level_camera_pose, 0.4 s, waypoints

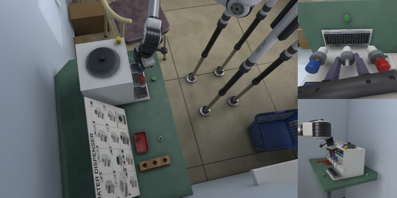R 2 949 521, -20 98 -4, 40 4 -92, 36. Base. Camera 1121, 5 94 35, 100 -5 0
R500737380480598496540504408036 B500500500

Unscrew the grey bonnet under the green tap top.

R500737380480598496595519476027
